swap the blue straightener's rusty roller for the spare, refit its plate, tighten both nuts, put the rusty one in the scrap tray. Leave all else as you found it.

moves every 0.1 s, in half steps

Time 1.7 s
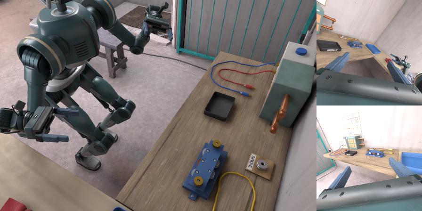C545 R428646373599512498499487401110e357700415 L497632489512506401408464487110e462694569

hold
R500496500 L500496500
R500486500e500486500 L500486500e500486500
R500470500e501470502 L500472500e498470501
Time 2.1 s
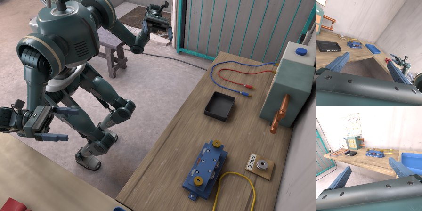C545 R428644373599512498499487401110e356699415 L497630489512506401408464487110e462693569

R500458500e500458500 L500458500e500458500
R500448500e500454493 L500448500e507452500
R500448500e499452491 L500448500e507452500
R500454500e499456498 L500454500e503456500
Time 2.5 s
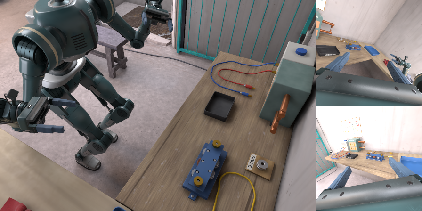C545 R428635373599512498499487401110e356690413 L497621489512506401407464487110e463684569

R500456500e500456500 L500456500e502456499
R500456500e500456500 L500456500e500456500
R500458500e501458502 L500458500e498458501
R500458500e501458502 L500458500e500458500
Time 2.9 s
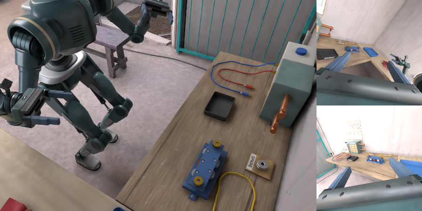C545 R428624373599512498499487401110e356681413 L497611489512506401408464487110e463674569

R500458500e500458500 L500458500e500458500
R500460500e500458503 L500460500e497460500
R500460500e500458503 L500458500e497458500
R500464500e500460507 L500462500e493460500
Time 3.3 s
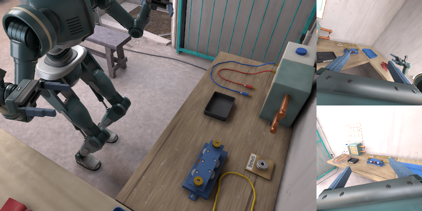C545 R428616373599512498499487401110e356672414 L497602489512506401407464487110e463665569

R500474500e501466512 L500474500e488468501
L500490500
hold
hold
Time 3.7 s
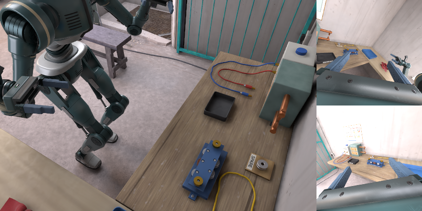C545 R428614373599512498499487401110e357668415 L497600489512506401408464487110e461662569

hold
hold
hold
B505498498
B514493495
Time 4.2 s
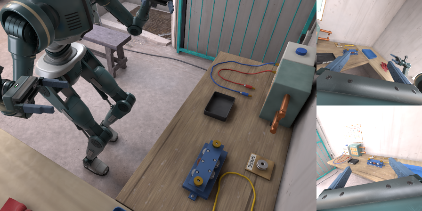C545 R428613373599512497499487401110e357668415 L497600489511506401407464487110e462662569

B526488492
B536483489
B545479487
B551475484
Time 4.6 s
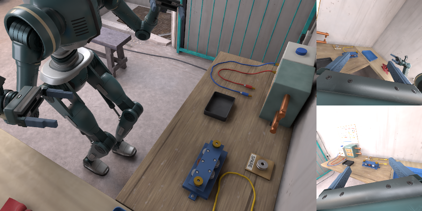C545 R435613358599512494496486401110e364668405 L509600472508506400407464490110e474662555

B557473482
B560471481
B562470481
B562470480
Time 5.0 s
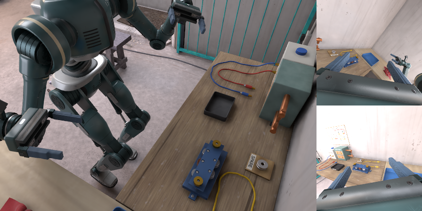C545 R446614334599512488490487401110e378667386 L526600444502506400407464496110e495662530

B559471481
B555473482
B549476484
B542480487
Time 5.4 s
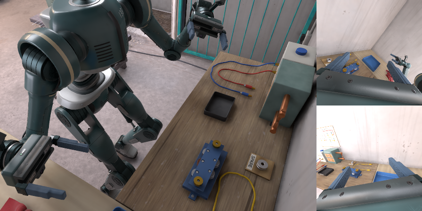C545 R454614313598512484485487402110e389667367 L539600418497506400407464500110e514661505

B534484490
B524489492
B514494495
hold
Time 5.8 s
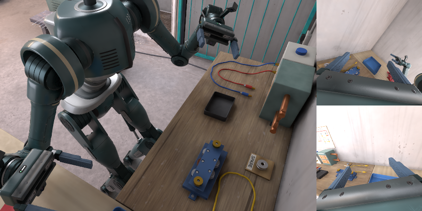C545 R457614304598512482483487402110e394667358 L545600408495506400407464502110e523661493

hold
hold
hold
hold
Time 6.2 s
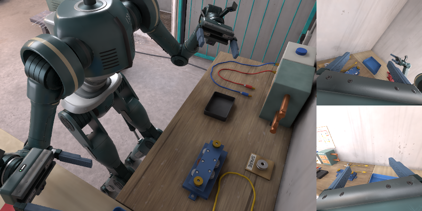C545 R457613305598512482483487402110e394667358 L544600408495506400407464502110e523662493

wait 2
E504507
E515528
E529555
E539573
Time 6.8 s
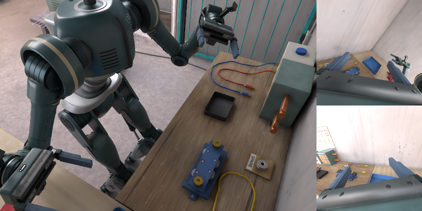C545 R457613305598512482483487402110e394667358 L544600408495506400407464502110e523662493

E537571
E525549
hold
hold
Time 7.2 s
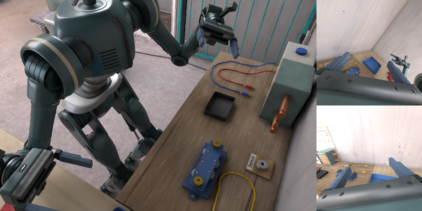C545 R457613305598512482483487402110e394667358 L544600408495506400407464502110e523662493

hold
hold
hold
hold
R517510507497500509460 L514512510512490499460
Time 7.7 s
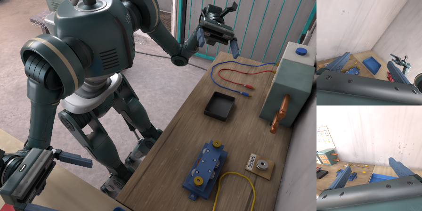C545 R457614305597513482483486402110e394667358 L545600408496507400407464501110e523661493

R537522515492498520460 L530526523526480499460
R561534526488496532460 L540536533535472498460
R578544531487494541460 L545540537540468499460
R589550533486492546460 L546542539542466498460
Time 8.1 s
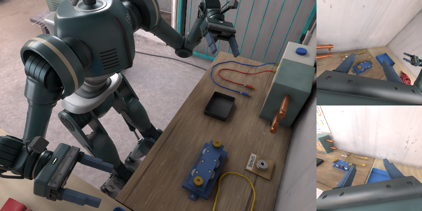C545 R471622310592535483491475403075e391664353 L553607415517532407409469473075e528655502

R592550534485490549464 L548542542542464498460
R591550540485486549500 L547542543542466498468
R588550546487484548500e531424391 L547540543542466498500e531456520
R584552544490484548500e575442404 L545538544542466498500
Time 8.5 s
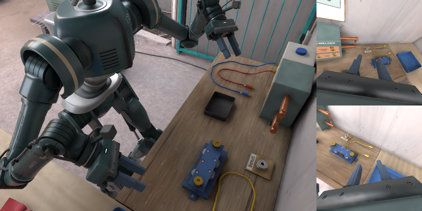C545 R488631318579560486509467406044e392651333 L562615423536554424417481447043e534646508

R581550539490484548500e619468430 L544536543540466499500
R582546538490482546500e638478451 L539530539533470499500
R586546543493480546500e640468459 L530524533528476498500e518466512
R584546541494478548500e638466475 L516514520516486499500e511474512
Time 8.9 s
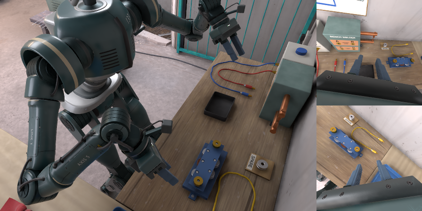C545 R507643327552585490535469412043e418644321 L570622431552570451432500427038e539638510

R584546541496476547500e640472498
R582548541499474547500 L500502500
R576550540500474549500
R556556532501476543500e593468518
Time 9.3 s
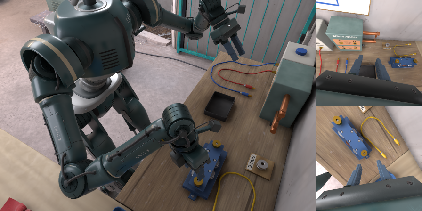C545 R524653335521598496559484421043e446639323 L571622432552571452433500426038e539637511

R535564522502478538500e556464507
R511564509503482529500e528470498
R501556504504486524500e515480497
R497534499504492512500e505490497
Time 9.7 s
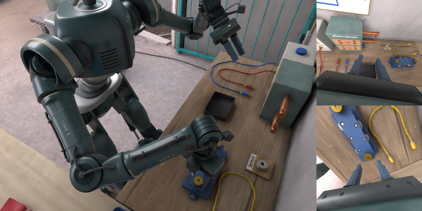C545 R526665337500600500570500428043e455633323 L571622432552571452432500426038e539637511

R500512500
R499500498500500500500
hold
R500500500
hold
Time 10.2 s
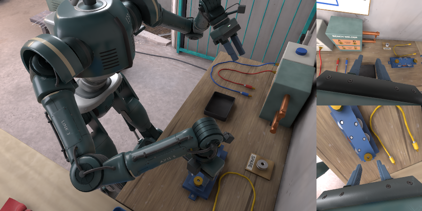C545 R526666337500600500570500429043e455632323 L571622431552571452432500426038e539637511

hold
R503520505
R508538509500498500500
R510546510
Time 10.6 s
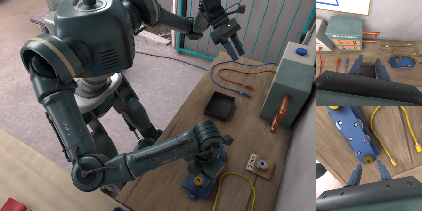C545 R527671338500600500571500429043e455634324 L571622431552571452432500426038e539637511

R506542508
R503538505
R501530502501498497500
R500518500
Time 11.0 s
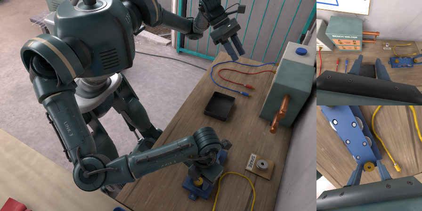C545 R527678339500600500571500430043e455637326 L571622431552571452432500426038e539637511

R500506500500500500500
hold
R500498500
hold
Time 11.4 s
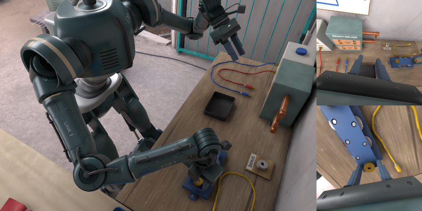C545 R527678339500600500571500430043e455637326 L571622432552571452432500426038e539637511

hold
R500500500500500500460
R500500500500500500460
R500500500500500500461
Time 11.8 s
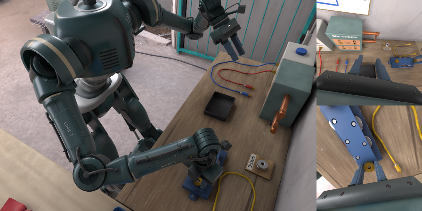C545 R527678339500600500571500430029e455637326 L571622431552571452432500426038e539637511

hold
hold
hold
R500500500500474500500
R500500500500428500500
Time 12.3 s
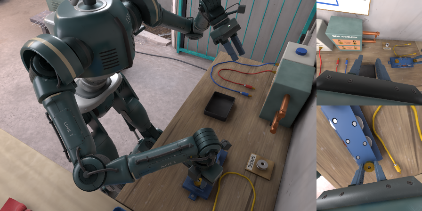C545 R527678339500600500575500434028e455637326 L571622431552571452432500426038e539637511

R500500500499392498500e499476484
R500500500499380498500
R502500499499380498500
R502500499499380498500
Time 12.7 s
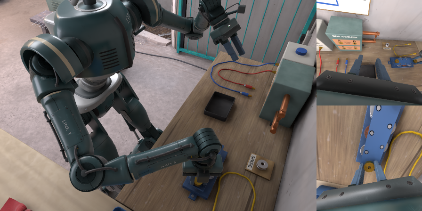C545 R527678339500600500600500499028e454632323 L571622431552571452432500426038e539637511

R502500499499380498500
R502500499499378498500
R502500499499378498500e499478488
R503500501499378498500
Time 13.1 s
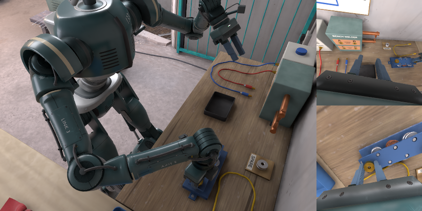C545 R527678339500600500557500582028e454628321 L571622432552571452432500426038e539637511

R503500501499378498500
R503500501499378498500
R503500501499378498500
R503498501499380498500e500482493
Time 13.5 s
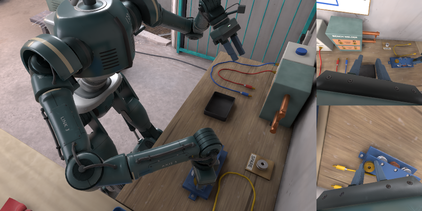C545 R527678339499600500473500596028e455625320 L571622431552571452432500426038e539637511

R503498501499380498500
R503498501499378498500
R503498501499378498500
R503498501499378498500
